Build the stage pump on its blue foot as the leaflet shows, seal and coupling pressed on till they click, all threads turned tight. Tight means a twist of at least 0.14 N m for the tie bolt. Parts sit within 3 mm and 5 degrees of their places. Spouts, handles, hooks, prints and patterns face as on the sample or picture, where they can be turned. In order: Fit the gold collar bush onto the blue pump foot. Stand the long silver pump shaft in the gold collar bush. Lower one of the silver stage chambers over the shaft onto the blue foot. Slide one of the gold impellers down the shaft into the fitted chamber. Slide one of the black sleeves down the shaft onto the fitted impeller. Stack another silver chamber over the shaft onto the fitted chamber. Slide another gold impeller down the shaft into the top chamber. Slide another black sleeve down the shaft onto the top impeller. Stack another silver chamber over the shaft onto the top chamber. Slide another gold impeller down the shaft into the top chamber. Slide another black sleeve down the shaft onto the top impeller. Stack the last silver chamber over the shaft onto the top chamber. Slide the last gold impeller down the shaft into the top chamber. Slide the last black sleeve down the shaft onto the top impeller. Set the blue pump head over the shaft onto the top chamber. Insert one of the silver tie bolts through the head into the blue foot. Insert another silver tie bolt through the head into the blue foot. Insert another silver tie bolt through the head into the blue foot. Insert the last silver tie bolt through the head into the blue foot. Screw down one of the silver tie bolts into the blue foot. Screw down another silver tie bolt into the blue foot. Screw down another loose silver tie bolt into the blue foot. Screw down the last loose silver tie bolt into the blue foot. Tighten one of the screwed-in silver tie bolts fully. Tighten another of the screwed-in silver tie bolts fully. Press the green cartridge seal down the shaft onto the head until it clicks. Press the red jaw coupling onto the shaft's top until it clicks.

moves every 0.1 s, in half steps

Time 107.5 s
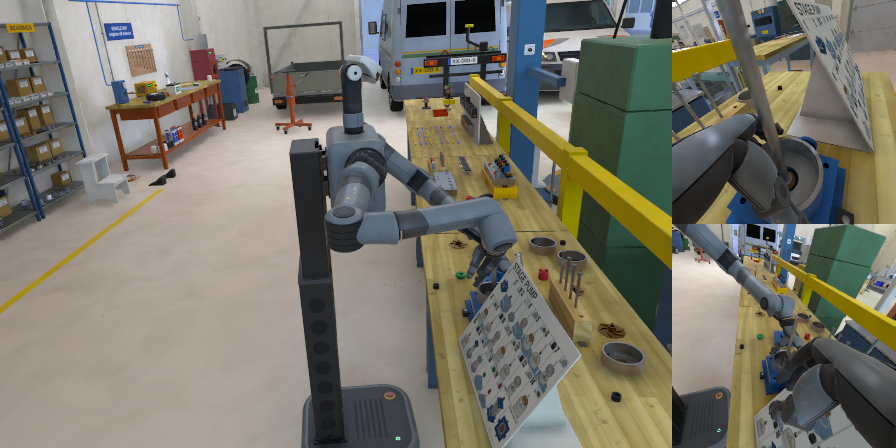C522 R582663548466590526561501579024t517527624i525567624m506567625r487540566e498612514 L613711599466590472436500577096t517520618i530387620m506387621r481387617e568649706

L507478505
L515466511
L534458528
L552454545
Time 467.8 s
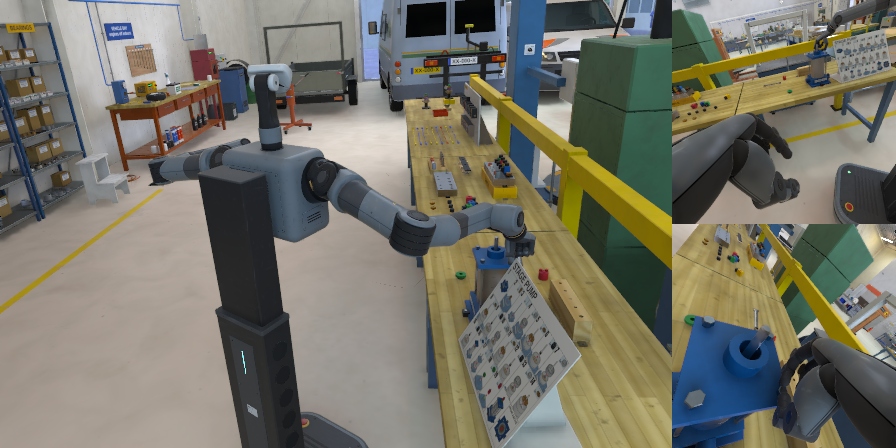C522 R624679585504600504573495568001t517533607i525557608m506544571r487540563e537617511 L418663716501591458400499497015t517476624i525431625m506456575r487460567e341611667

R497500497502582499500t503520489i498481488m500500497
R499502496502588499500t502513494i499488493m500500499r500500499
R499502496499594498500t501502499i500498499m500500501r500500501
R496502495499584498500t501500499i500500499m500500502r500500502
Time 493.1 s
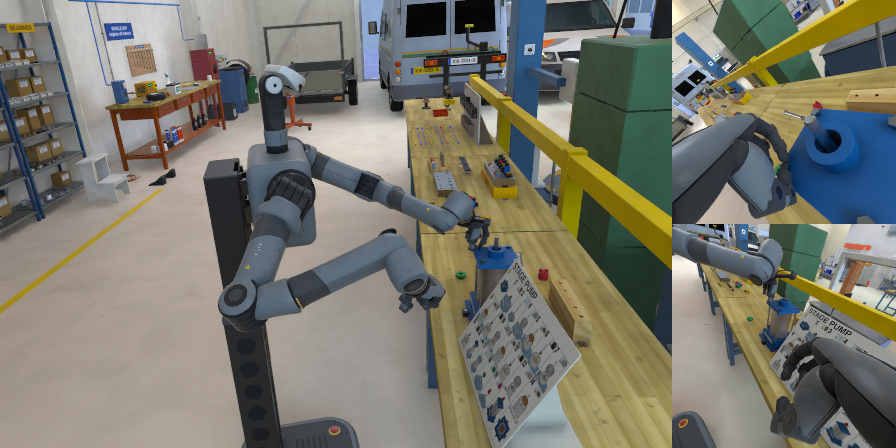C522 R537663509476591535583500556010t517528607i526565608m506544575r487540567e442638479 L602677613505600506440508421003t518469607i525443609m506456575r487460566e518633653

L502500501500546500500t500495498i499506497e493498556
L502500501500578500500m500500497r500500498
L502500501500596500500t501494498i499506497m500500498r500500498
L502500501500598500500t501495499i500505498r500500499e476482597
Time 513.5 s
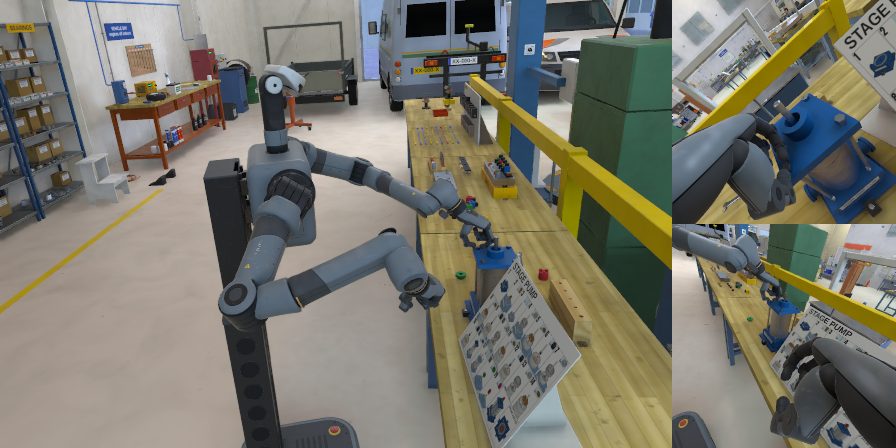C522 R537663509476591535583500556010t517528607i526565608m506544575r487540567e442639479 L603678613508600499402508519003t517469607i525442608m506456573r487459565e511629683

L496498500500418500500t500503500i500494500r500500501e517522447
L497500498500398500500m500500501
L498500496501394498500t500498501i500503501m500500501r500500502
L499500497501394498500t500496501m500500501e528508389
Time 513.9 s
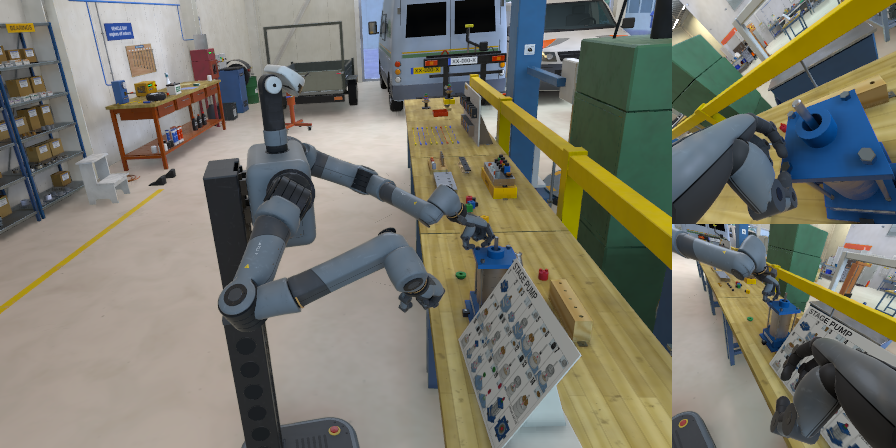C522 R536663509477591535583500556010t517528607i526565608m506544575r487540567e442638479 L602678613507600503412507454008t517472607i525437609m506456574r487459566e515634668

L500500500501402498500t500496500
L497500501503440499500t500496500i499505500
L497500501502482501500t500497500
L498498503500502500500
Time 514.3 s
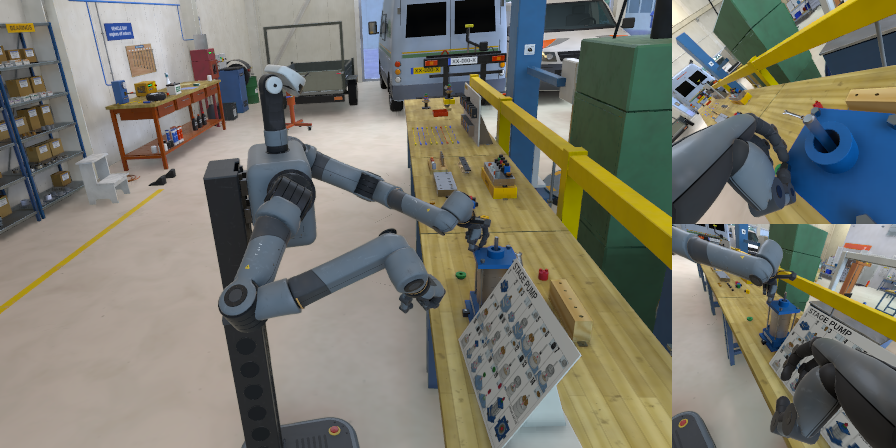C522 R537663508476591535583500556010t517528607i526565608m506544575r487540567e442638479 L602678613505600506440508420001t517467608i525443610m506456575r487459567e518633653

L499500502500512500500t500501500
L502502501500544500500t501497498i500505497m500500499r500500499
L503502502500578500500m500500498r500500498e483498592
L502502501500596500500t501495498i500506497r500500497
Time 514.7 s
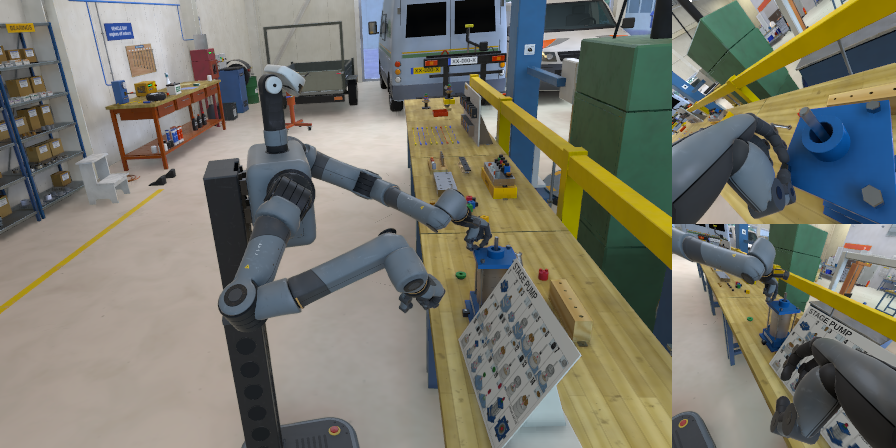C522 R537663509476591535583500556010t517528607i526565608m506544575r487540567e442638479 L602678613506600505419508442002t517468608i525444610m506456574r487459566e516633663

L503502502500600500500t501496499i500504498r500500498
L503502502500600500500t500499499i500501499m500500501r500500501e476478585
L503500502500592500500t500501500i500499500r500500502
L502500501500558500500i500498500
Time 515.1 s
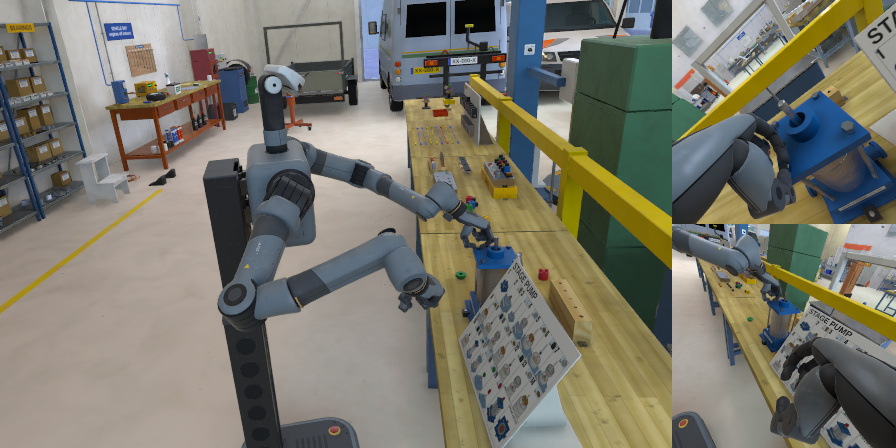C522 R536663509477591535583500556010t517528607i526565608m506544575r487540567e442639479 L603678613508600501401508510002t517468607i525443609m506456574r487459566e512629681

L499498502498522499500t500502500i500498500
L497494501t500503500i500497500
L500488500t500506501i501492500
L500480500t500504500i501493500m500500501
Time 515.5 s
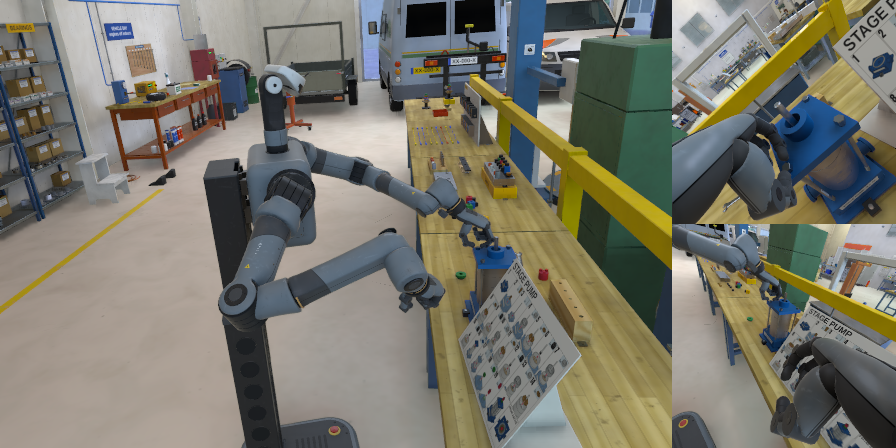C522 R537663509476591535583500556010t517528607i526565608m506544575r487540567e442638479 L603677613508600499402508520007t517471608i525439609m506456574r487459566e511628683

L500476500t500501500
L500484500i500499500
hold
hold
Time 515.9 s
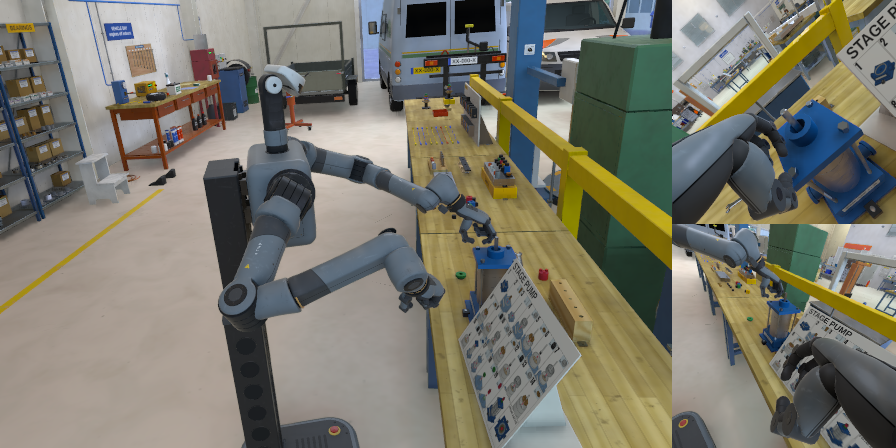C522 R537663509476591535583500556010t517528607i526565608m506544575r487540567e442638479 L603673613508600499402508520011t517472608i526435609m506456575r487459566e511627684

L498502499499450502500
L497504498499402502500e523526432
L496504495499380502500
L498502496500380500500
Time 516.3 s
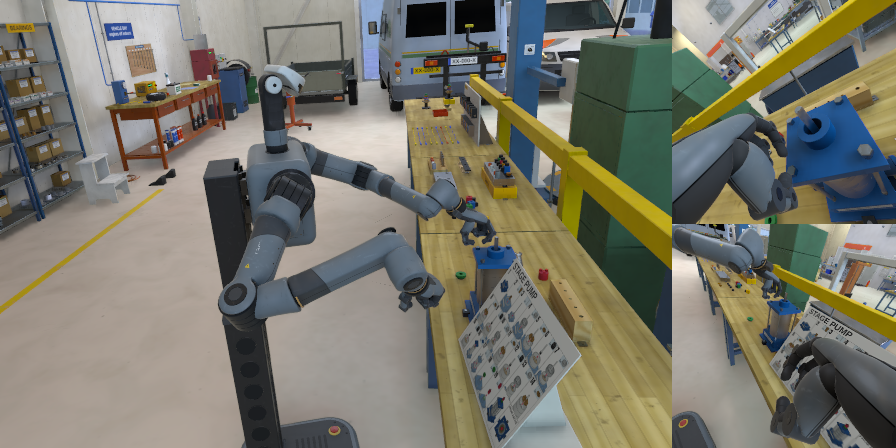C522 R536663509477591535583500556010t517528607i526565608m506544575r487540567e442639479 L602674613507600501403507475010t517472608i526435609m506456575r487459566e515631672

L498506496503394499500e527504386
L497506498503416499500
L497508501503450499500
L496510502
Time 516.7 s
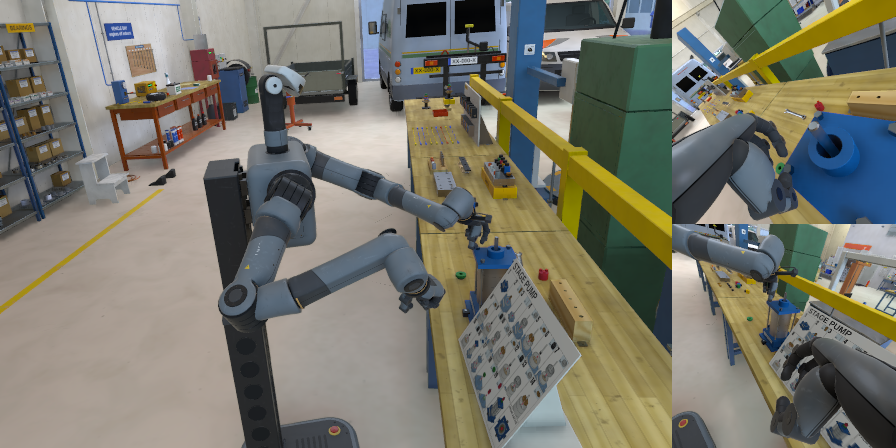C522 R537663509476591535583500556010t517528607i526565608m506544575r487540567e442639479 L601676612504600505444507417010t517472608i526435609m506456575r487459566e519632652

L499512502500498500500
L499512502t500497500i500503500
L502510501t500495500i500505500
L502508501i500506500
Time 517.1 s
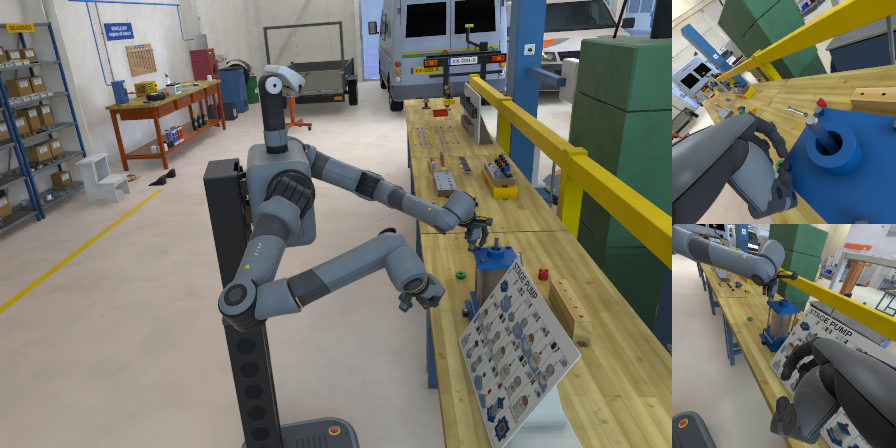C522 R536663509476591535583500556010t517528607i526565608m506544575r487540567e442639479 L601678613504600505445507417007t517470608i525437609m506456575r487459566e519632651

L502506501500504500500i500506500
L499502502500506500500i500506500
L499500502500506500500t500503500i500501499
L499500502500506500500t501494496i499508494m500500499r500500499
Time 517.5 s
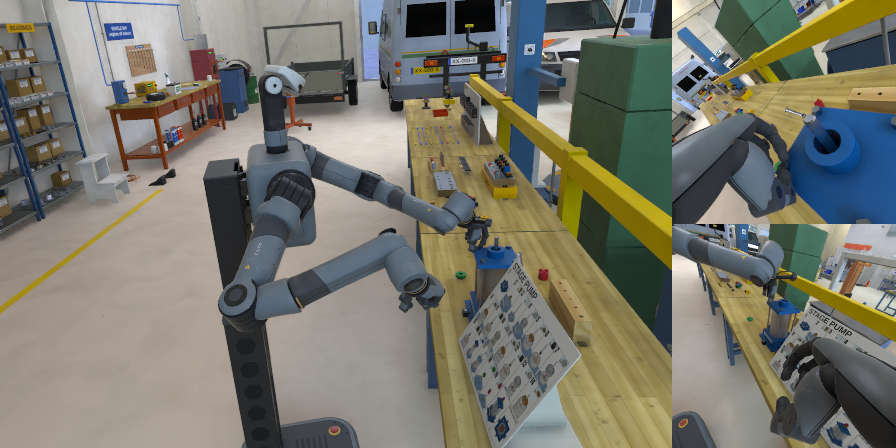C522 R537663509476591535583500556010t517528607i526565608m506544575r487540567e442639479 L602679613504600505443507418003t517468608i525442610m506456575r487459566e518633652

L499502502500508500500t502484491i499516488m500500497r500500497
L500500500500510500500t503481490i499518488
L500498500500526500500t504480489i499519487m500500497r500500497
L499498502500542500500t506480489m500500497r500500497
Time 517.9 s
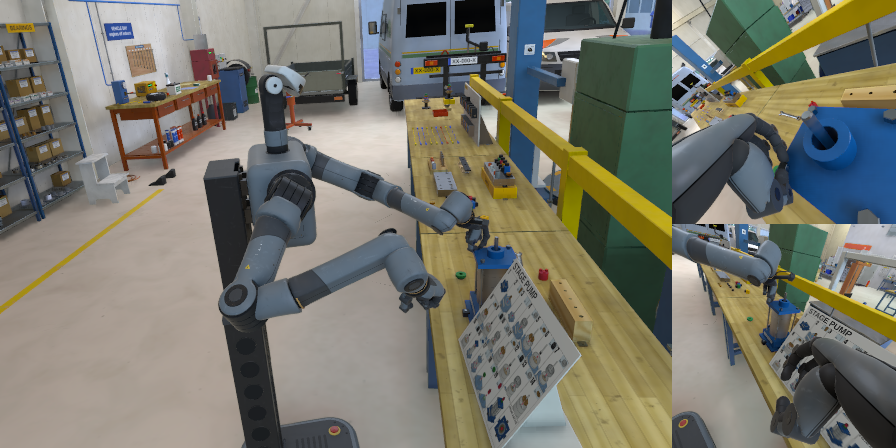C522 R537663509476591535583500556010t517528607i526565608m506544575r487540567e442639479 L602679613505600505434507425000t515467606i525444608m506456572r487459563e518633656

L499498502500550500500t506484491i499516489m500500497e490496561
L501500503500552500500t505485492i499515490m500500497r500500497
L502500501500554500500t506482490i499517488m500500497
L502500501500550500500t506480488i499519486m500500497r500499497
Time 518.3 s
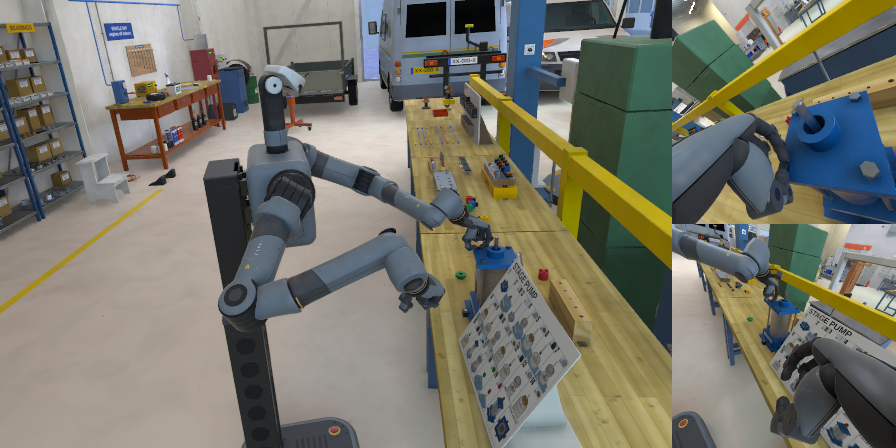C522 R536663509476591535583500556010t517528607i526565608m506544575r487540567e442639479 L602679613506600503411507455000t515467607i525444608m506456568r487459560e515633668

L502500501498530499500m500500497
L501498503498510499500t506477486i498523484m500500497r500499498
L499498502500502500500t507477487r500499498
hold
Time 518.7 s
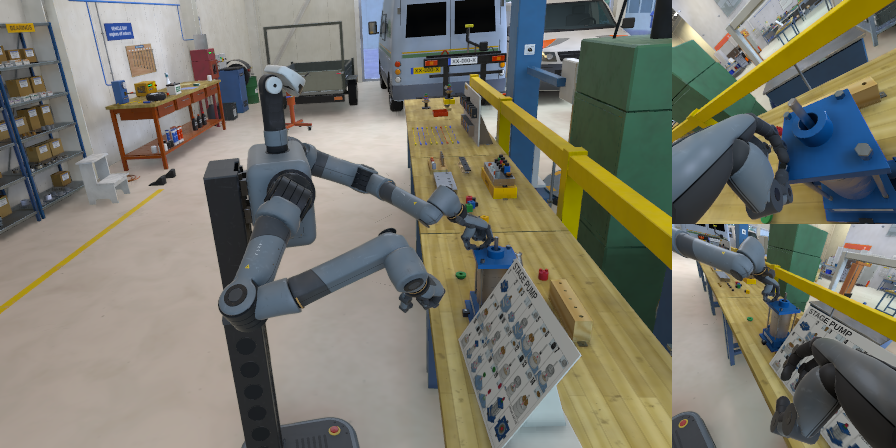C522 R537663509476591535583500556010t517528607i526565608m506544575r487540567e442639479 L603678613507600502405507468000t515467607i525444609m506456564r487458557e514632672

L499500502t506481490i499518488m500499499
L499498502t502493497i500506496m500499500r500500501
L499496502t500501500i500499500m500500501
L497492501i500498499
L497486501t500503500i500498500
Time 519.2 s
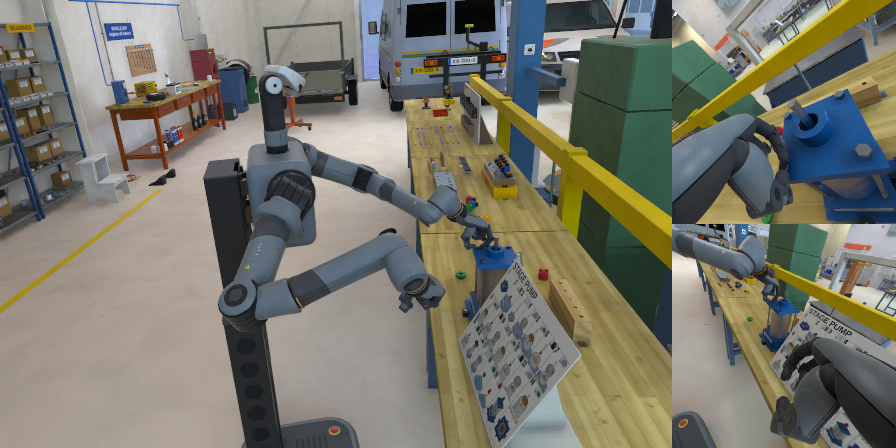C522 R537663509476591535583500556010t517528607i526565608m506544575r487540567e442639479 L602678613507600502405507468001t515467608i525443610m506455565r486458557e514632672

L497480501t500503499i500497499
L498476499t501507500i501492500m500501504r500502504
L500484500t502504500m500500506r500502506
Lm500500506r500502507
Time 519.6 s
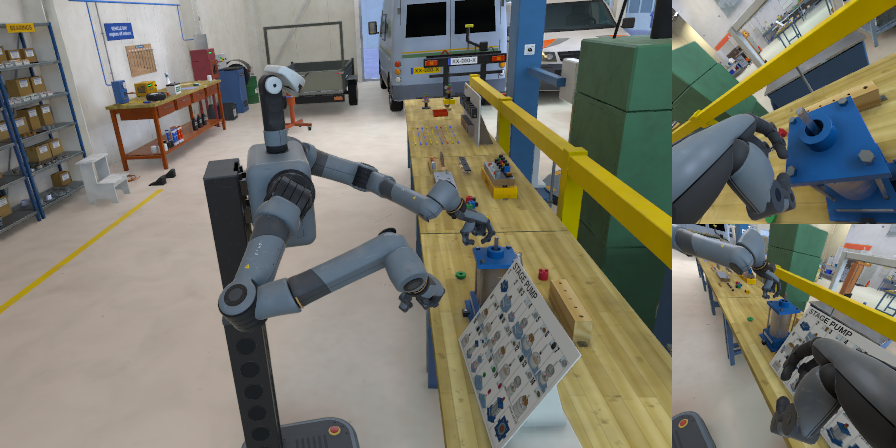C522 R536663509476591535583500556010t517528607i526565608m506544575r487540567e442639479 L602674613507600502405507468010t516473607i525437609m506456568r487459561e515631673

Lm500500506
Lr500500503
L500500500500498500500t501500500m500500503r500500502
L498500499500490500500t501499500i500501500
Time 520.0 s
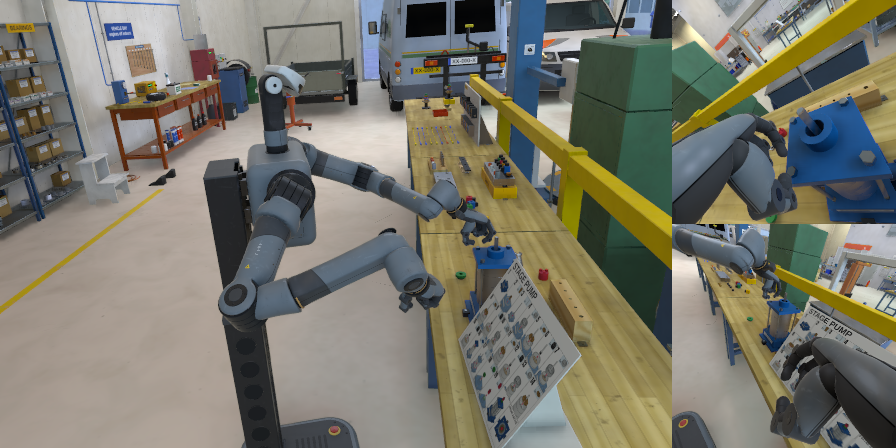C522 R537663509476591535583500556010t517528607i526565608m506544575r487540567e442639479 L602674613507600502406507468011t517473607i526435609m506456574r487460566e515631673

L498502499501484498500e505498487
L500506500501486498500
L501508498500490500500
L500510500
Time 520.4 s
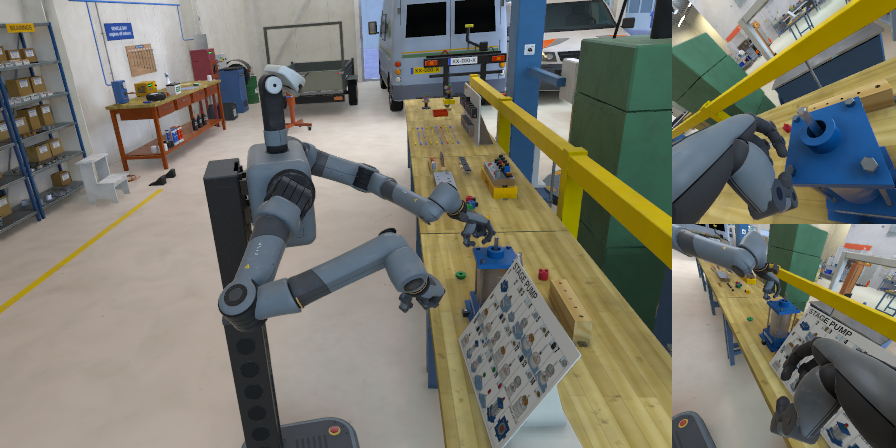C522 R537663509476591535583500556010t517528607i526565608m506544575r487540567e442638479 L602675613507600503409508459010t517472607i526436609m506456575r487460566e515631670

L499512502
L498512499
L500512500t500498500i500503500
L502510501t500496500i500505500
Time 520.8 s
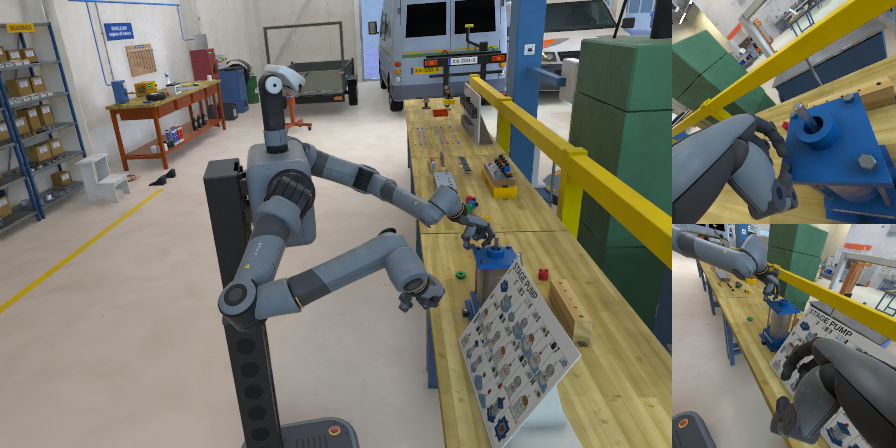C522 R536663509476591535583500556010t517528607i526565608m506544575r487540567e442638479 L602677613507600503409507458009t518472607i525436609m506456575r487460566e515632669

L502508501
L502504501500504500500t500497500i500505500
L502502501500506500500i500505500
L501500503500506500500t500503500i500505500
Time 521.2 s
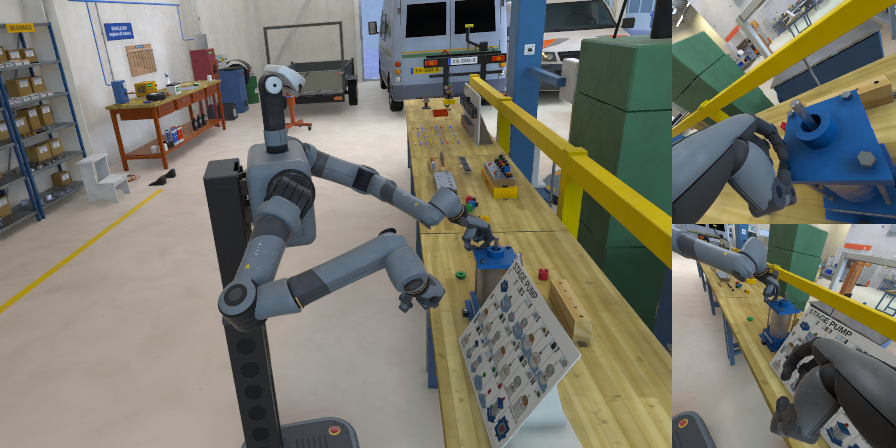C522 R536663509476591535583500556010t517528607i526565608m506544575r487540567e442638479 L602678613507600503408507460002t517468608i525442609m506456575r487460566e515632670

L499500502500506500500i500505500
L500500500500508500500t501496498i500504497
L500502500500510500500t501486494i499512491m500500498r500500498
L498500499500526500500t503477489i499518485m500500497r500500497
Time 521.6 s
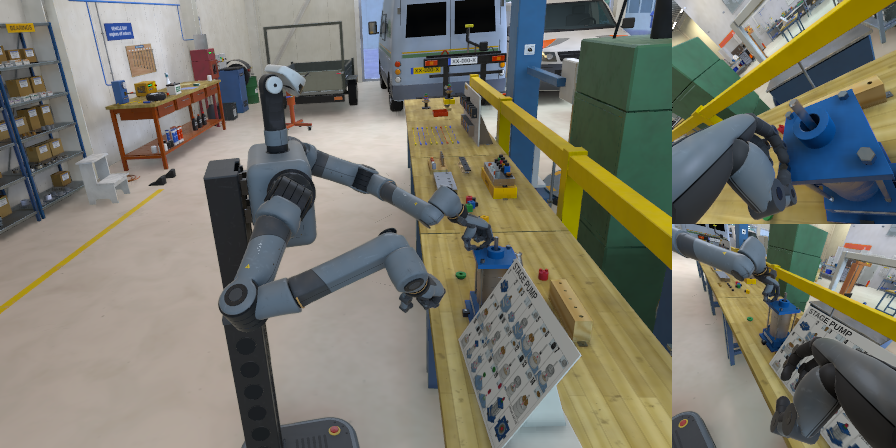C522 R537663509476591535583500556010t517528607i526565608m506544575r487540567e442638479 L603679613507600503406507466002t518469607i525445609m506456574r487460566e514632671

L500500500500542500500t503480490i499517487
L500500500498552499500t503479489i498519486m500500497r500500497e488484544
L502500501498554499500t504477488i499521484m500500497r500500497
L502500501500552500500m500500497
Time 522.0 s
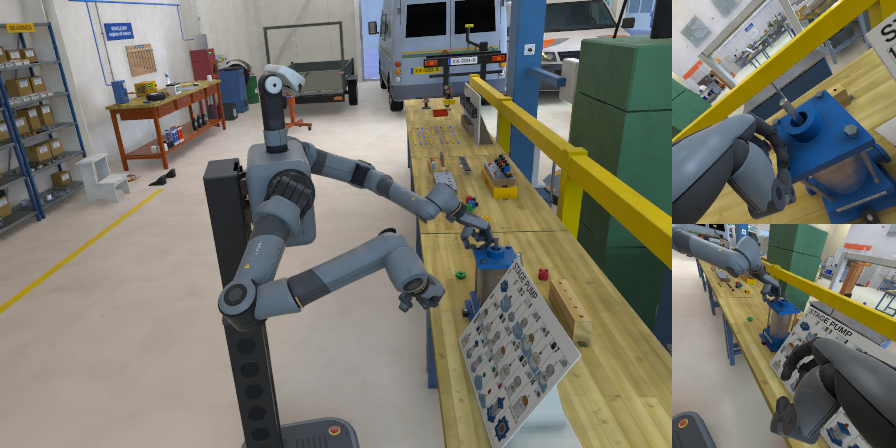C522 R536663509477591535583500556010t517528607i526565608m506544575r487540567e442638479 L603678613508600500400508500001t517468607i525445609m506456570r487460562e512630680

L502500501500548500500t504476486i498523482m500500497r500500497
L502500501500530500500m500500497
L502500501500512500500
Lm500500497r500499498
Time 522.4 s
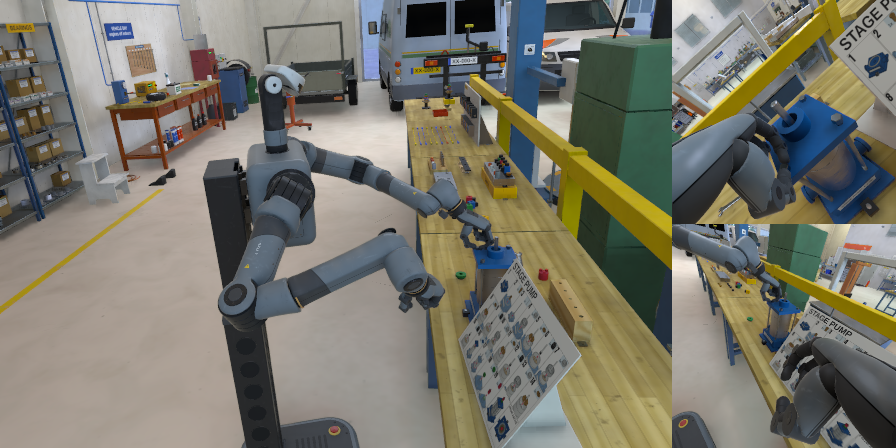C522 R536663509477591535583500556010t517528607i526565608m506544575r487540567e442638479 L603678612507600498403507523001t517468608i525445610m506456567r487460559e511627683

L502502501
Lt503481490i499518487
L502500501t501493497i500507496m500500501r500501501
L502496501t500501500i500499500
L499492502t500502500
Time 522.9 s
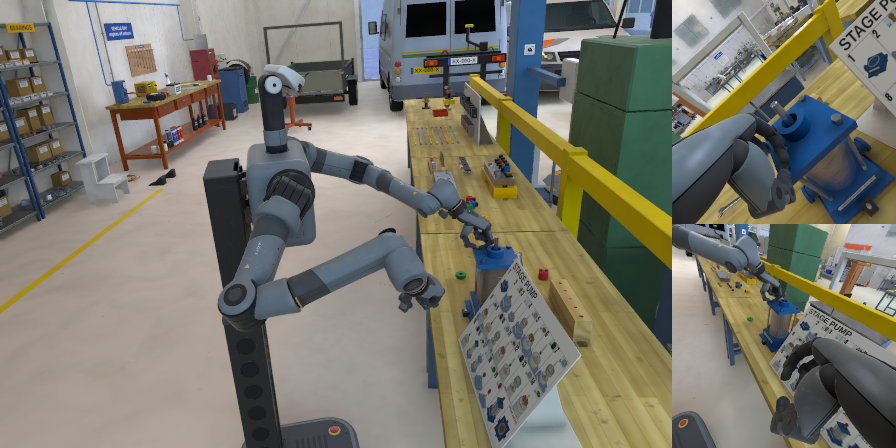C522 R536663509477591535583500556010t517528607i526565608m506544575r487540567e442638479 L603678613507600498403507523001t517468608i525445610m506456566r487460559e511627683

L497488501t500502500i500497500m500500501
L497482501t500503500i500496500m500500501r500500501
L498476499t500506500i501491500m500500504r500500503
L498482499t500504500m500500506r500500505
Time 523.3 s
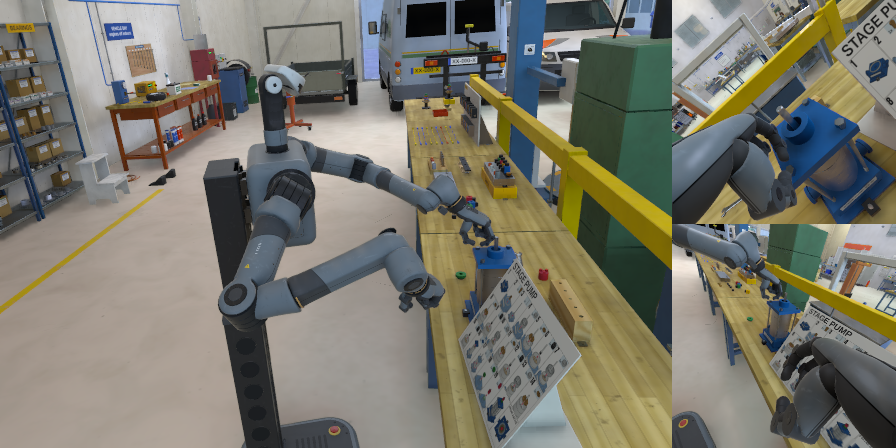C522 R537663509476591535583500556010t517528607i526565608m506544575r487540567e442638479 L603674613507600498403508523007t517471608i525440610m506456567r487460560e511626684

Lt500501500m500500506r500500505
Li500498499m500500505r500500504
L502500501r500500503
L502500501500492500500
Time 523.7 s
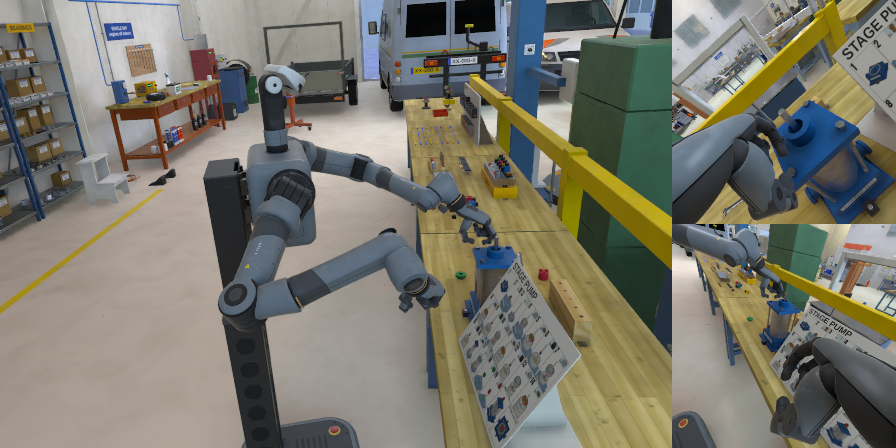C522 R537663509476591535583500556010t517528607i526565608m506544575r487540567e442638479 L603674613507600498403507523010t517473608i526435609m506456574r487460566e511626684

L498502499500456500500i500501500e509510477
L496502500500416500500
L497502498500398500500
L498502499502396501500e529520406
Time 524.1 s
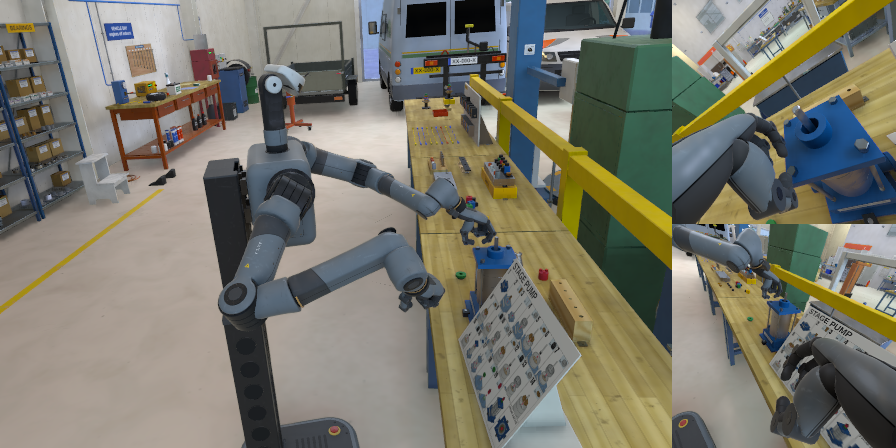C522 R536663509477591535583500556010t517528607i526565608m506544575r487540567e442638479 L602674613507600501404507473010t517472608i526436609m506456574r487460567e514630675

L498504499503406499500
L497506498503424499500
L497510498503456499500
L498510499500484500500
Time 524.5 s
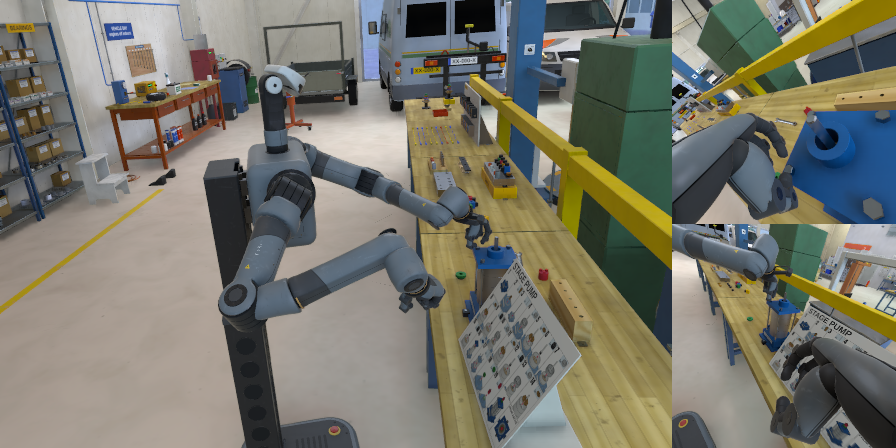C522 R537663509476591535583500556010t517528607i526565608m506544575r487540567e442638479 L602676613505600505431507428010t517472608i526436609m506456574r487460567e518632658

L499512502
L499512502500500500500t500498500i500503500
L501510503t500495500i500505500
L503508502
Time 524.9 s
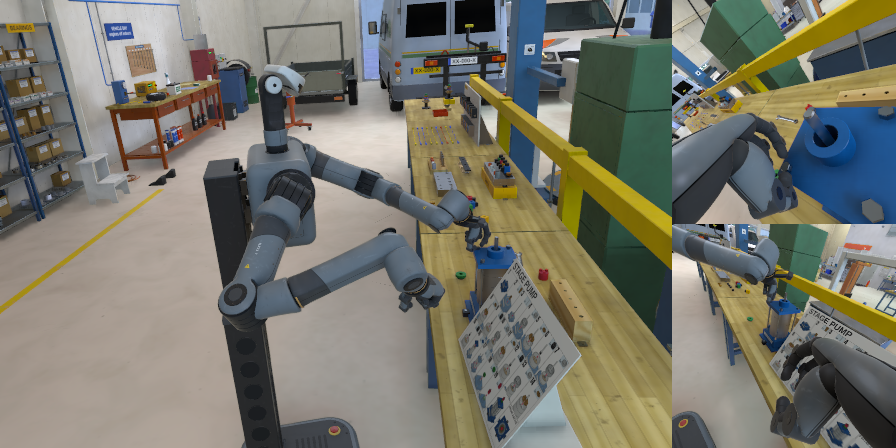C522 R536663509476591535583500556010t517528607i526565608m506544575r487540567e442638479 L602678613505600505432507427007t517471608i525438609m506456574r487460567e518632657

L502506501500504500500i500505500
L500502500500506500500t500503500i500505500
L501500503500506500500i500505500e501494510
L501502503500506500500t500502500i500501500
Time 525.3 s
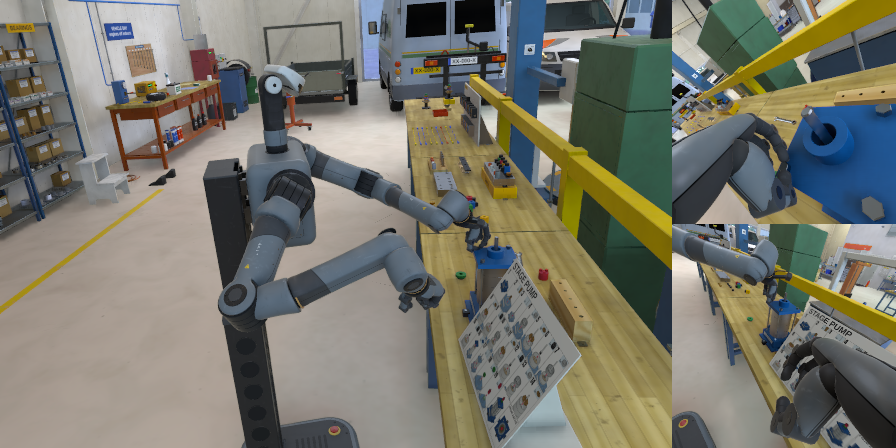C522 R536663509477591535583500556010t517528607i526565608m506544575r487540567e442638479 L602678613505600505430507429004t517470608i525444609m506456574r487460567e518632659

L500500500500508500500t501491496i499507495m500500499r500499499
L498500499500510500500t502481491i499514489m500500497r500500497
L500500500500526500500t504476487i499520484
L500500500500542500500i499519485m500500497r500500497
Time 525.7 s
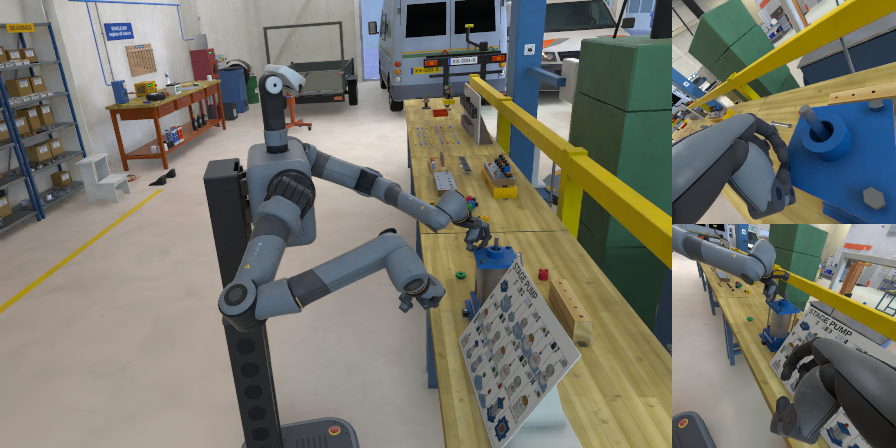C522 R537663509476591535583500556010t517528607i526565608m506544575r487540567e442638479 L602679613506600505423507437001t517468607i525445608m506456572r487460564e517632662

L502500501500550500500t504476487i498521484m500500497r500500497
L502500501500552500500m500500497r500500497e487490555
L502500501500554500500m500500497r500500497
L502500501500550500500m500500497r500500497
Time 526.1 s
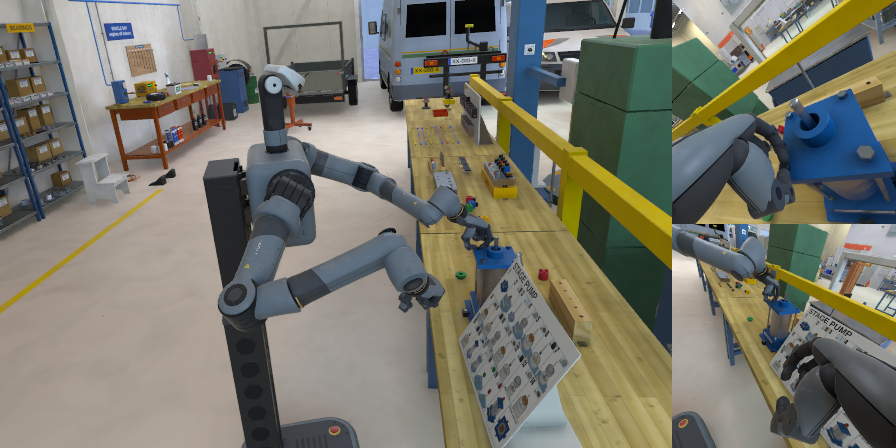C522 R536663509477591535583500556010t517528607i526565608m506544575r487540567e442638479 L603678613507600502405507471001t517467608i525444609m506456569r487460561e515631673

L502500501500532500500
Li498522483m500500497r500499498
hold
hold
